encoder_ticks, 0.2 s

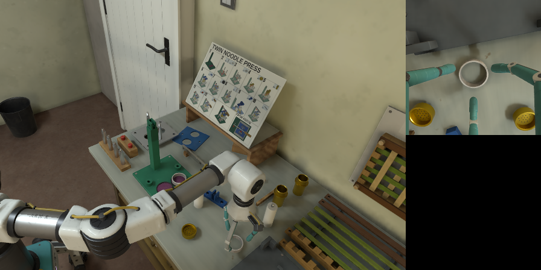R joints 113 39 -95 55 94 -93 -139, 791 -425 42, 0 0 -100, -90 44 0, 70, tips 0 -41 199, 35 20 199, -36 21 200. Torso joints 154. Base. Camera 441 -853 929, 34 69 -64, 91 -41 4
3337,2494,969,2672,3121,991,471,70,0,-41,199,35,20,199,-36,21,200,154,0,0,2048

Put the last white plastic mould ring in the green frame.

3323,2501,949,2687,3128,1020,477,70,0,-42,199,36,21,199,-36,21,200,154,0,0,2048
